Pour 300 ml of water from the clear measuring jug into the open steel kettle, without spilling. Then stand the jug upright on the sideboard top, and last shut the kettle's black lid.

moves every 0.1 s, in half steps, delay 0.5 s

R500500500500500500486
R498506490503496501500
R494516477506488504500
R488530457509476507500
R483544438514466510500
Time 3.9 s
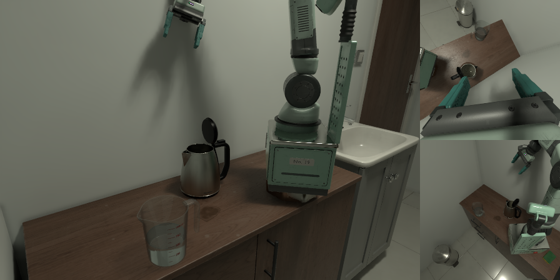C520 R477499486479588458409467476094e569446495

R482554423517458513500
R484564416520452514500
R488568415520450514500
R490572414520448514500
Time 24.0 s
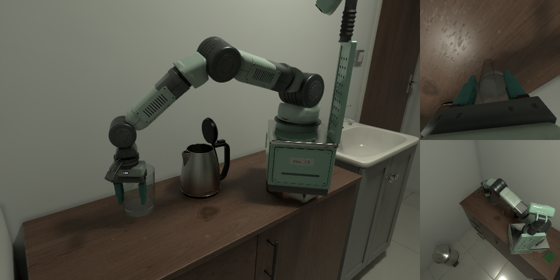C520 R441612433500600507400500501058e507508446

hold
hold
hold
hold
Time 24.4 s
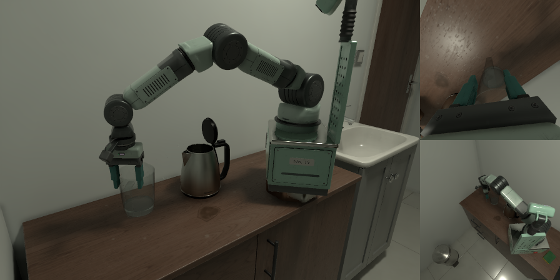C520 R441596430500600507400500501058e511500446

R513484512497488499460
R525464527497476499460
R537444542496462500460
R547434553495452498460
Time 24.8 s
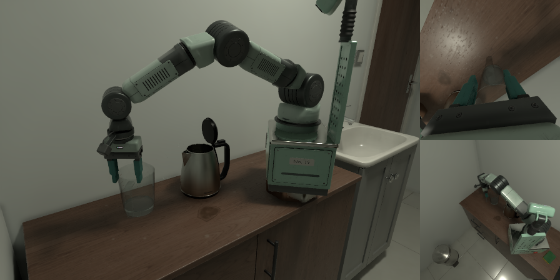C520 R441594429500600508400500501058e511500446

R554428561494446496469
R558428564495444498500
R561434567493444498500
R564438568493442498500
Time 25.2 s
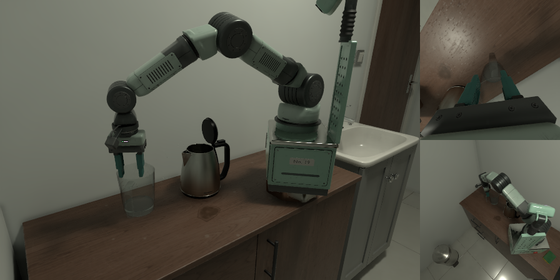C520 R446587434500600506401500485031e515490450

R565442572496442500500
R566448574496442500500
R570454579494442500500
R572462580494442500500
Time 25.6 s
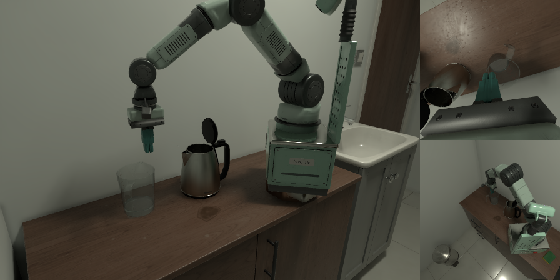C520 R458573447499600501415500448000e525470463

R575470581492442503500
R576476585493442505500
R578482589493444505500
R578486584493444505500
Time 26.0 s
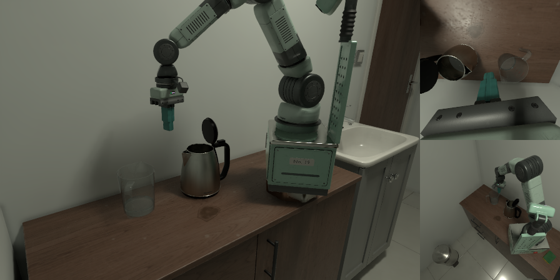C520 R471562462499600497443497418000e538457478

R578492584493442505500
R575498577493442505500
R563514560495446504500
R548530538500452504500
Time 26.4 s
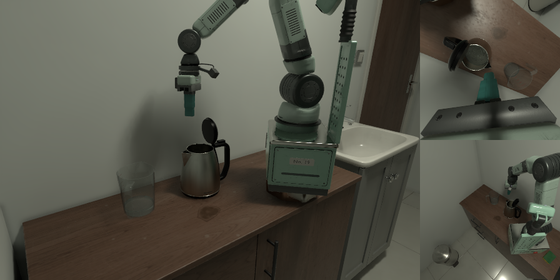C520 R487557480498600491481491402000e554450490

R535544519501456504500
R525552504501462504500
R515550494501470502500
R509542490501478502500
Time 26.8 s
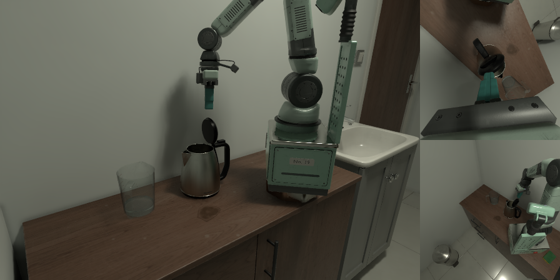C520 R502557495499599485521486403000e565447495

R504524494501488502500
R501508497
hold
hold
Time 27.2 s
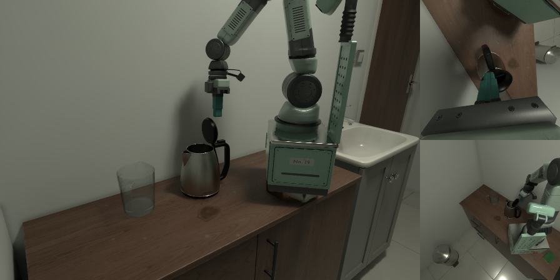C520 R508566497500599486547487413000e561448496

R485502488
R468504476
R455508465
R452512462
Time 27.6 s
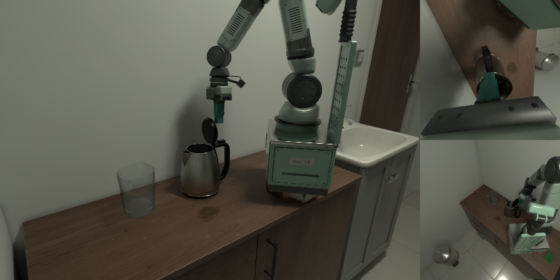C520 R509570496500599486552488415000e559448496

R453520464
R453526466
R457528469
R460528472
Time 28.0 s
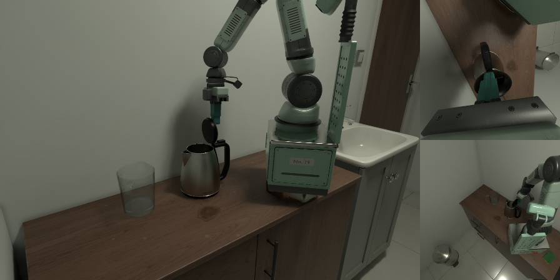C520 R503570492500599486552488415000e554449495

R466526476
R472524481e464518483
R477524485
R484526491
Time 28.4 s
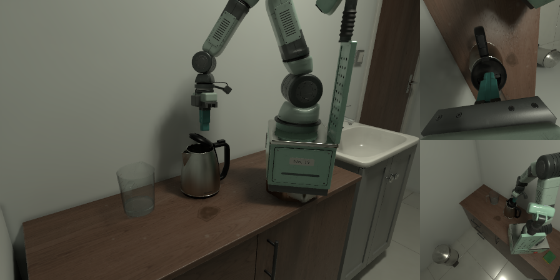C520 R494575485501599486552488415000e544453492

R492524495
R497520497
R500518500
R501516502
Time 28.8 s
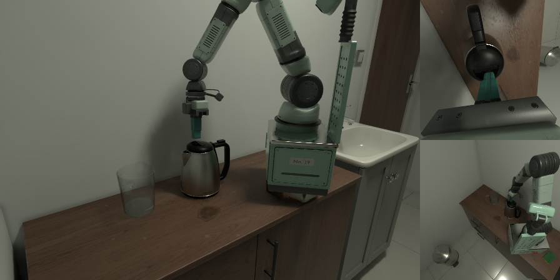C520 R487581481501599486552488415000e536457490

R501518502
R501520502
hold
hold
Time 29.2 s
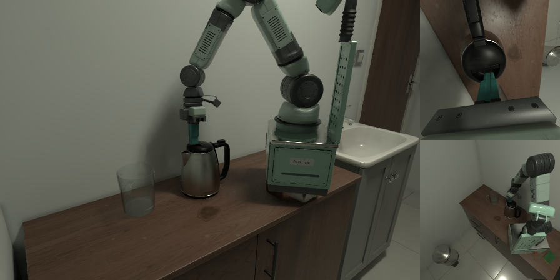C520 R486585480500599486552488415000e532459489

R501492502
R502468506502500499540
R503438514502500499540
R503420526500500500540
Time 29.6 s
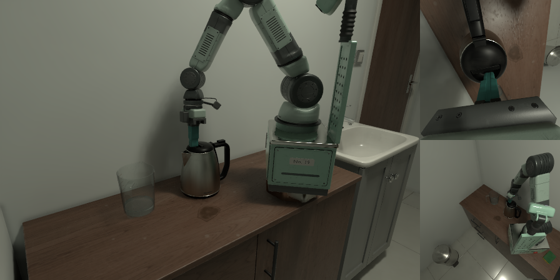C520 R486586480500599485552488415000e531460490

R508422544500500500540
R510436556500500500540
R509452552500500500540
R505470537499500498539
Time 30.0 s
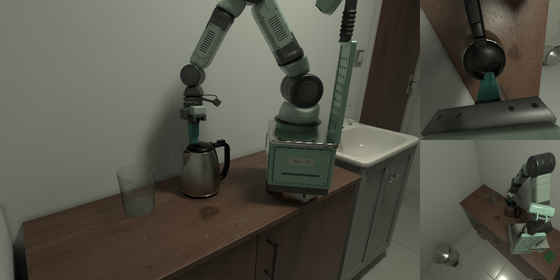C520 R486580481500599486552488415011e536457490

R503486520
hold
hold
hold
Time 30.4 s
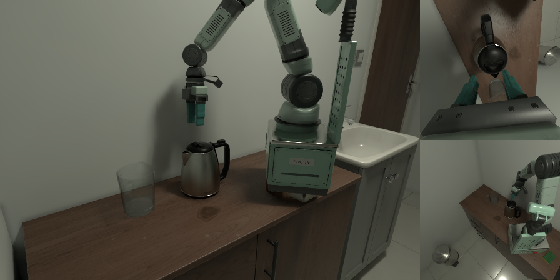C520 R488566491500599486552488415069e547452493

hold
R500500500
hold
hold
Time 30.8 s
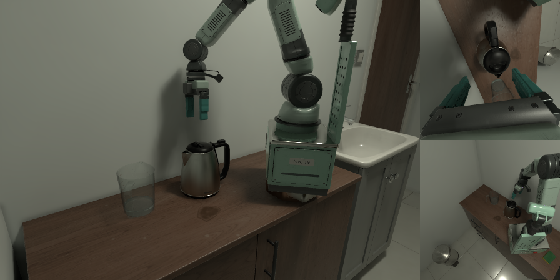C520 R488564494500599486552487415093e548451494

hold
hold
hold
hold
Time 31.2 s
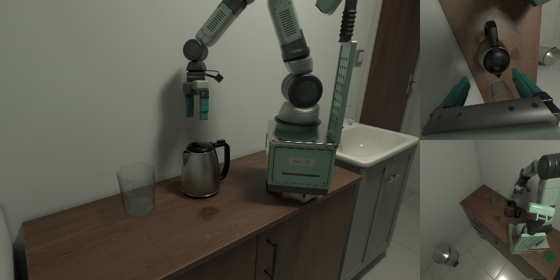C520 R488564493501599486552487415093e548451494

hold
hold
hold
hold
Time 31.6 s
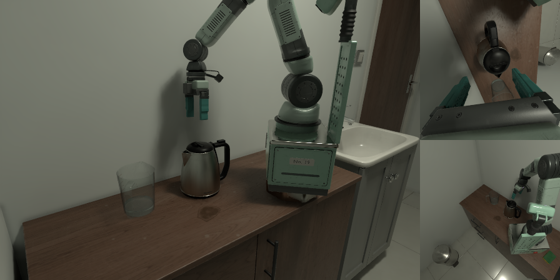C520 R488564494501599486552487415093e548451494

hold
hold
hold
hold
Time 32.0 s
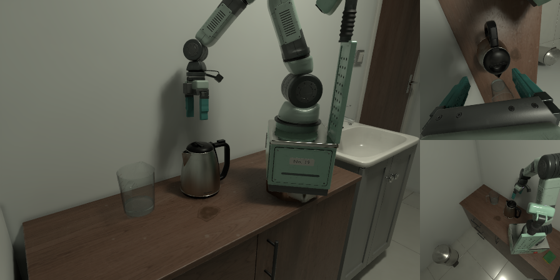C520 R488564493500599486552487415093e548451494

done
